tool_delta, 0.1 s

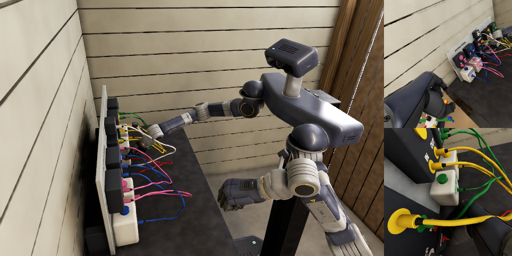R -328 879 1171, -65 65 -39, -12 43 90, 3, tips 13 34 125, 16 60 126, 7 45 63, -10 43 56, -22 42 51. L 120 573 552, -17 96 21, 96 22 -20, 12, tips 15 -28 124, 16 -66 125, 6 -44 75, -10 -40 66, -21 -39 59. Base. Camera 1014, 1 51 86, 100 -2 0

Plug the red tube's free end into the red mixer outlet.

R499501501500500500497t503510497i501490497m500500501r500500500l501500501 L500500500500500500499t500500500i500500500m500500500r500500499l501500499 B500500500
